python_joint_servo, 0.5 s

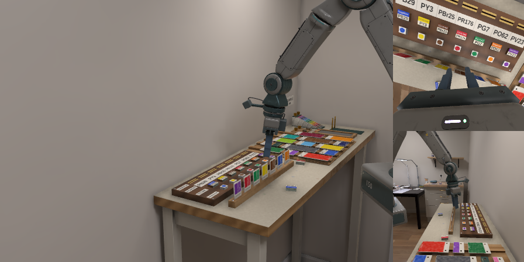R joints 32 24 -7 121 11 29 -29, 422 -265 75, 12 -4 -99, -30 -95 0, 32. Torso joints 547. Base. Camera 756 1027 491, -8 -96 -25, -100 9 -2
arm.servo_j([0.557, 0.417, -0.114, 2.110, 0.186, 0.502, -0.513])
arm.gripper.move(0.032)
torso.move(0.547)
base.move(0.000, 0.000, 0.000)

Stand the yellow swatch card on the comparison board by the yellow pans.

arm.servo_j([0.277, 0.411, -0.268, 2.183, 0.201, 0.399, 0.000])
